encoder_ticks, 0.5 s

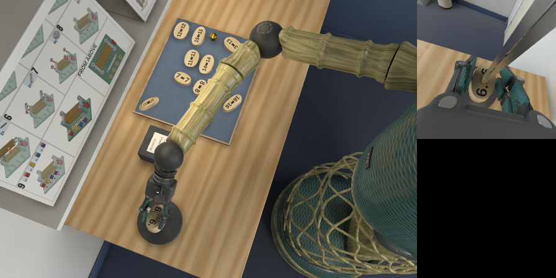R joints 72 13 94 87 86 45 -21, 740 306 152, 4 71 -70, 100 -4 1, 51. Torso joints 713. Base. Camera 527 401 1369, 10 -31 -95, -95 -30 0
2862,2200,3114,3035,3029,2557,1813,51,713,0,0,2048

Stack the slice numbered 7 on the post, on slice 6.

2863,2201,3115,3035,3031,2558,1811,61,713,0,0,2048
